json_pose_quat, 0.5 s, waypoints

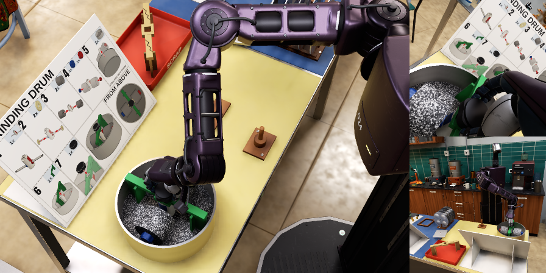R 506 -38 985, 0 0 -100, 80 -60 0, 40, tips 13 13 104, 20 65 105, 6 66 105, -9 36 47, -18 35 43. Base. Camera 468 514 2060, -5 -54 -84, -99 11 -1
{"arm": {"position": [0.506, -0.038, 0.985], "rotation": [0.001, -0.895, -0.446, -0.001], "gripper": 0.040, "thumb": [0.013, 0.013, 0.104], "index": [0.020, 0.065, 0.105], "middle": [0.006, 0.066, 0.105], "ring": [-0.009, 0.036, 0.047], "little": [-0.018, 0.035, 0.043]}, "base": [0.000, 0.000, 0.000]}

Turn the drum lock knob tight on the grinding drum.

{"arm": {"position": [0.505, -0.038, 0.986], "rotation": [0.002, -0.930, -0.367, 0.000], "gripper": 0.025, "thumb": [0.015, 0.039, 0.098], "index": [0.019, 0.051, 0.103], "middle": [0.005, 0.052, 0.101], "ring": [-0.009, 0.036, 0.046], "little": [-0.018, 0.034, 0.044]}}
